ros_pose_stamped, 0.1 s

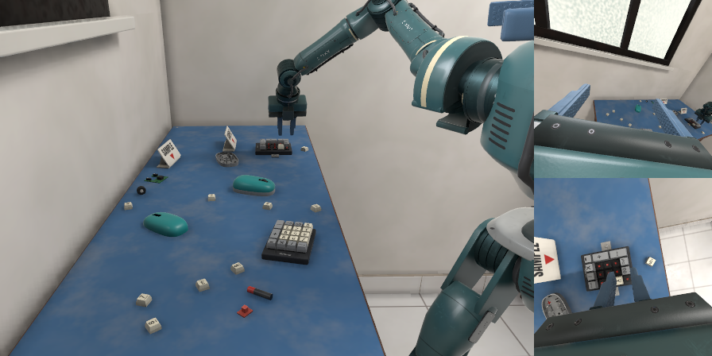R 88 -760 73, -21 -37 -91, -89 46 1, 26. L 428 96 431, 62 -78 -7, -78 -62 3, 110. Base. Camera 782 312 444, -46 -80 -38, -86 51 0
right_pose: {position: {x: 0.0884, y: -0.7605, z: 0.0729}, orientation: {x: 0.506, y: -0.835, z: 0.107, w: 0.188}}
right_gripper: {position: 0.0255}
left_pose: {position: {x: 0.4281, y: 0.0962, z: 0.4311}, orientation: {x: 0.664, y: -0.307, z: 0.609, w: 0.308}}
left_gripper: {position: 0.1100}
base: {forward: 0.0000, left: 0.0000, turn_left: 0.000}

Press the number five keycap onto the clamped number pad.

right_pose: {position: {x: 0.0462, y: -0.7484, z: 0.0858}, orientation: {x: 0.549, y: -0.806, z: 0.118, w: 0.186}}
right_gripper: {position: 0.0360}
left_pose: {position: {x: 0.4279, y: 0.0963, z: 0.4313}, orientation: {x: 0.664, y: -0.307, z: 0.609, w: 0.307}}
